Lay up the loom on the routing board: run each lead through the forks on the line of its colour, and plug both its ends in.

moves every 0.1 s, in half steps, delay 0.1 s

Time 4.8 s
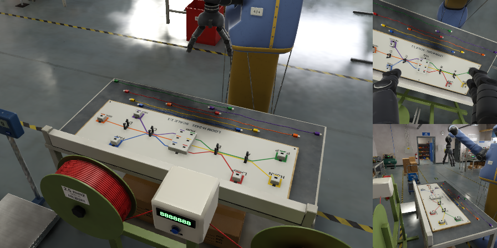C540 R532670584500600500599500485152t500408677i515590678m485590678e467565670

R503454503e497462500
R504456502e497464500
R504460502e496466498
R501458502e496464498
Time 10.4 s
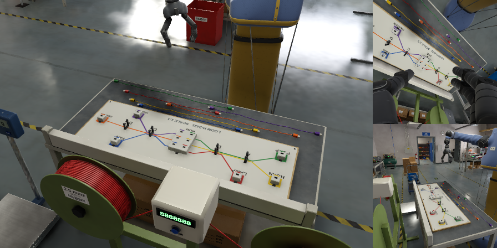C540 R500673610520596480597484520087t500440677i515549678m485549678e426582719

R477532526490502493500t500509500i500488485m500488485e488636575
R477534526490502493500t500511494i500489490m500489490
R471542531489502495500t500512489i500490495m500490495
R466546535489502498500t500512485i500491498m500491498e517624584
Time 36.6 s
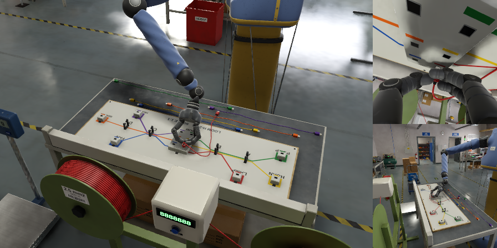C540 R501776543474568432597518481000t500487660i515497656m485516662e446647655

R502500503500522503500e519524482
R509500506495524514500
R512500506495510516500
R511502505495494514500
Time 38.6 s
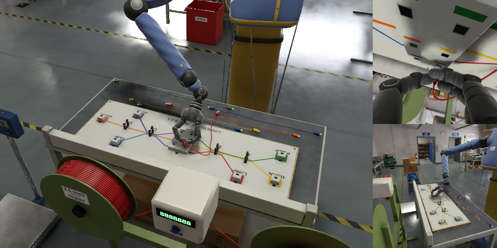C540 R501774544467563430594519473000t500486661i515497656m485516662e447649654

R489474505512502479500
R489480505512502479500t500518489i500495496m500475483
R492486503511502485500t500520487i500493495m500474482
R497490502507500490500
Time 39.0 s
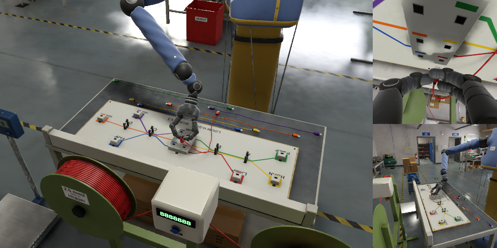C540 R499770545476572435596507472000t500486661i515497656m485516662e442646662

R498492501504500495500t500518488i500494495m500474483
Rt500515491i500497497m500477485
R504496502t500511493i500499499m500479487
Rt500509495i500501500m500481489
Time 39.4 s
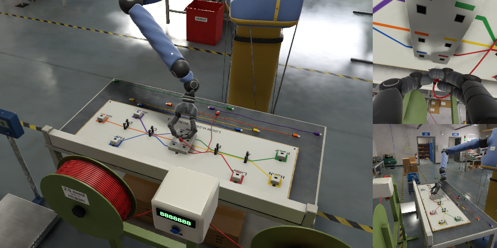C540 R498769545479575438596503472000t500486661i515497656m485516662e441645664

hold
hold
R504502499499500498500
R509510499498502497500
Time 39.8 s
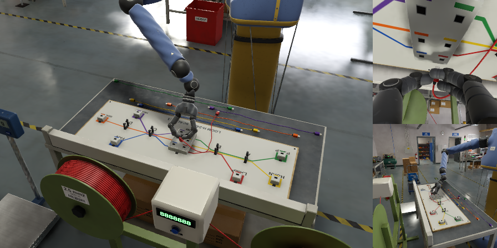C540 R498769545479576438596503472000t500486661i515498657m485516662e441645664

R512518496495502494500
R514522495495504489500
R510520497496504491500t500511494i500499499m500481488
R509514499496502495500t500510494
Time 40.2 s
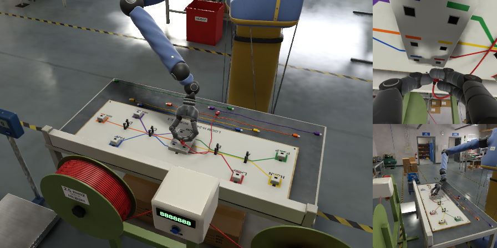C540 R500773544482575436595498470000t500486661i515498657m485516662e442648663

R507504500
hold
Rm500482489
hold
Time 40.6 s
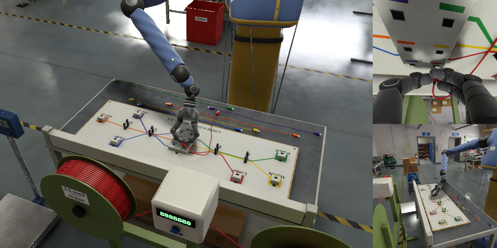C540 R502775543483575436595495469000t500486661i515498657m485516662e442650663

hold
R503482500e498488497
R503466500500498500500
R505450504503496500500t500511494m500481488
R508444511510492503500t500510495m500482489
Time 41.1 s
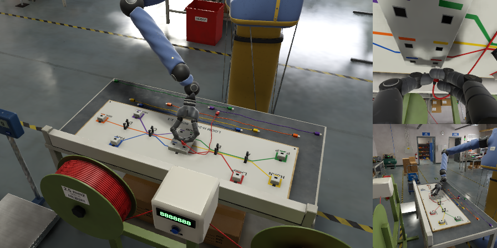C540 R502772543483574435595495470000t500486661i515498657m485516662e441647663

R513448515519484506500t500511494m500481488
R520460518526476508500t500513492i500498498m500479487
R525478524534470510500t500515491i500496497m500478486e512462459
R530494530540466511500t500517490i500495497m500477485
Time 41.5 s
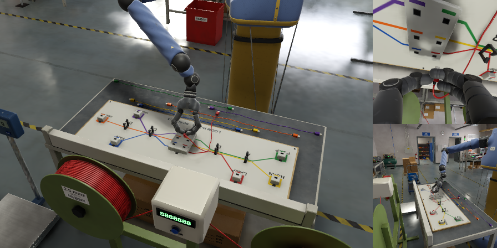C540 R504762546488581443598502481000t500486661i515498657m485516662e440641663

R531500529541464512500t500519488i500494496m500475484
R531502532544464513500t500520486i500492494m500474482
R530500530544464513500
R532500531542464514500m500473482
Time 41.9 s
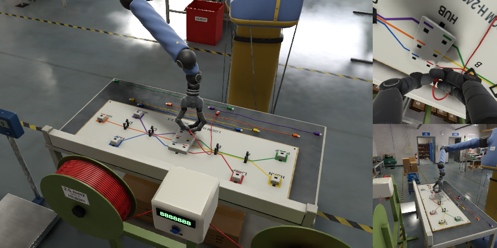C540 R510763553493593465599512510000t500486661i515497656m485516662e445635652

R532502531542464514500
R532502531544464513500e564486411
R535502531544464513500e576478403
R536502529542464514500e588466397
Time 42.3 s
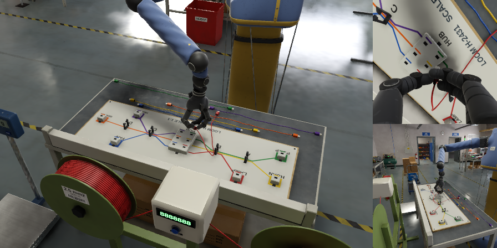C540 R516764561490599492591513540000t500486661i515497656m485516662e455632635

R535506531542464514500e603458390
R535508531542464514500e613470393
R536516533542464514500e615502407
R537528535542464514500e619526419
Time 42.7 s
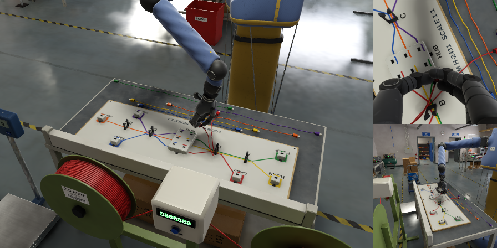C540 R523766568479596517575505566000t500486661i515497656m485516662e475624614

R537538535538466512500e628522422
R538546532533470511500e632528426
R532544524524476510500e617528443
R523538518517484507500e595524458
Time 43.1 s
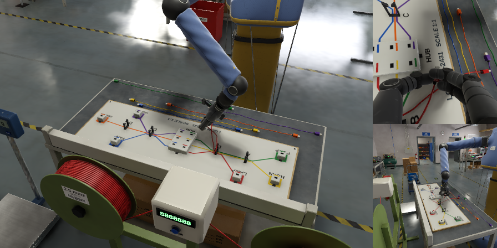C540 R530774575465587535557489582000t500486661i515497656m485516662e500627598

R513524511511492505500t500518488i500494496m500475484e564514476
R506518508504496502500e530518490
Rt500515491i500497498m500477486
Rt500511493i500500499m500480488
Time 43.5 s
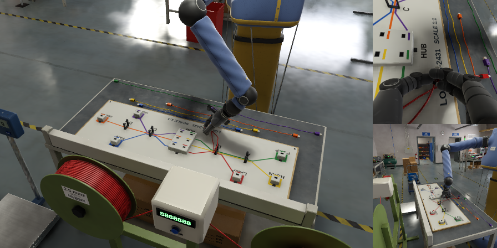C540 R533781578459582540551484585000t500486661i515497657m485516662e513631593

R503496500t500510495i500501500m500481489
Rt500510494
hold
hold
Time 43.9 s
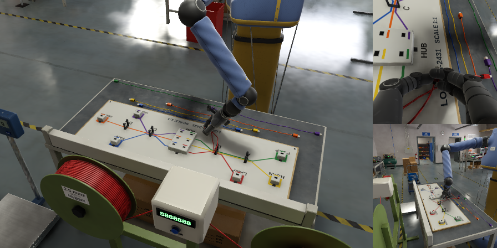C540 R533781578459582540550484585000t500486662i515498657m485516662e514631592

R501500502
R500504503
R501506504
R502508503
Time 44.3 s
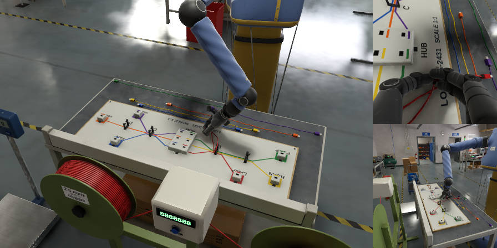C540 R533782578459582540550484585000t500486662i515498657m485516662e514632593

R501508502
R501506502
R503506500
R503508500
